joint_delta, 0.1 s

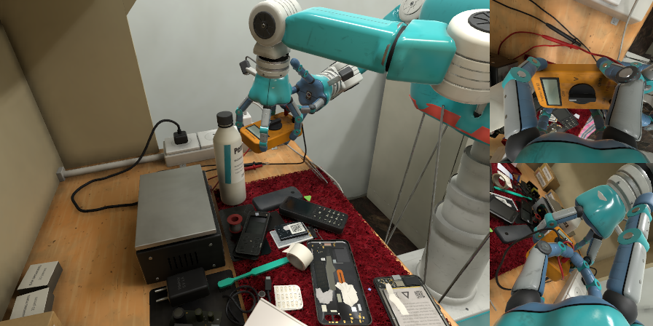R joints 38 35 -42 127 -8 -53 133, 524 -74 157, 88 47 -7, 47 -86 18, 0, tips 0 -5 114, 95 0 110, 0 7 115, -96 0 109. L joints 97 6 -56 40 -101 92 -66, 573 -51 122, 5 -13 -99, -46 -88 9, 93, tips 0 54 122, 53 0 123, 0 -52 123, -50 0 123. Torso joints 315. Camera 752 512 411, -18 -83 -52, -96 26 -7

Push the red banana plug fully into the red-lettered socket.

R499500500500500501500500t500511491i498500501m500486488r503500502 L500500500501501501501485t500464493i452498486m499549484r550499482
